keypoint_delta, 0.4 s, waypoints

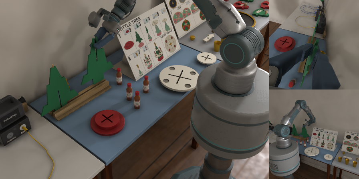R -190 810 1272, -57 57 -59, -72 0 69, 5. Base. Camera 1074, 0 65 76, 100 0 0

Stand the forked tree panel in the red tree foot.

R502457479496500504504500496 B500500500
